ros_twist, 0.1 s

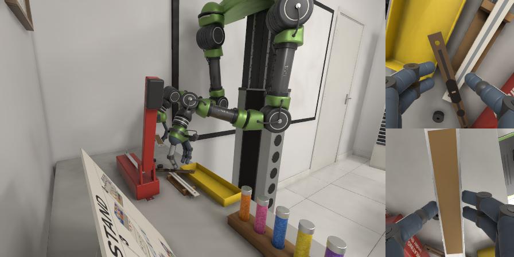R 401 -212 898, -1 0 -100, -97 26 1, 27, tips 0 -22 145, 12 22 146, -12 22 146. L 420 56 872, -7 1 -100, 94 34 -6, 38, tips 0 28 146, 12 -27 147, -12 -27 147. Base. Camera 764 662 1176, -53 -81 -23, -84 54 2

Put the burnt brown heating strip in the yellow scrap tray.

right_twist: {linear: {x: 0.000, y: 0.000, z: 0.000}, angular: {x: 0.00, y: 0.00, z: 0.00}}
right_gripper: {position: 0.012}
right_thumb: {thumb_x: 0.000, thumb_y: 0.000, thumb_z: 0.000}
right_index: {index_x: 0.000, index_y: 0.000, index_z: 0.000}
right_middle: {middle_x: 0.000, middle_y: 0.000, middle_z: 0.000}
left_twist: {linear: {x: 0.129, y: -0.156, z: 0.004}, angular: {x: 0.04, y: 0.13, z: 0.61}}
left_gripper: {position: 0.038}
left_thumb: {thumb_x: 0.000, thumb_y: 0.000, thumb_z: 0.000}
left_index: {index_x: 0.000, index_y: 0.000, index_z: 0.000}
left_middle: {middle_x: 0.000, middle_y: 0.000, middle_z: 0.000}
cmd_vel: {linear: {x: 0.000, y: 0.000}, angular: {z: 0.00}}
